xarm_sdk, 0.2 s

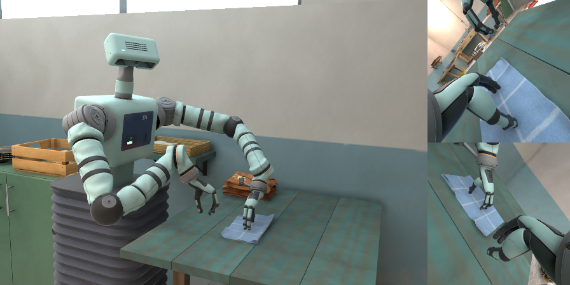R 413 -68 888, 0 0 -100, 97 24 0, 19, tips 13 24 105, 18 55 105, 3 56 105. L 519 82 813, 0 -1 -100, -6 100 -1, 66, tips 12 0 105, 18 -79 105, 3 -79 105. Base. Camera 935 -1215 1324, -39 90 -16, 91 40 3
right.set_servo_cartesian([413.2, -67.7, 888.3, -179.9, 0.0, 104.1])
right.set_gripper_position(202)
right.move_thumb(12.8, 23.7, 104.7)
right.move_index(17.7, 55.3, 105.0)
right.move_middle(3.4, 55.6, 105.1)
left.set_servo_cartesian([518.6, 82.1, 812.6, -179.2, 0.2, -176.3])
left.set_gripper_position(697)
left.move_thumb(12.4, 0.0, 104.5)
left.move_index(17.9, -78.6, 105.0)
left.move_middle(3.4, -78.8, 104.8)
base.move(0.0, 0.0, 0.0)

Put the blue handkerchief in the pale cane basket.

right.set_servo_cartesian([413.3, -67.7, 888.2, -179.9, 0.0, 104.1])
right.set_gripper_position(201)
right.move_thumb(12.8, 23.5, 104.7)
right.move_middle(3.4, 54.8, 105.1)
left.set_servo_cartesian([518.6, 82.1, 812.5, -179.1, 0.2, -176.3])
left.set_gripper_position(491)
left.move_thumb(12.5, -11.0, 104.5)
left.move_index(17.9, -66.6, 105.0)
left.move_middle(3.4, -66.8, 104.9)
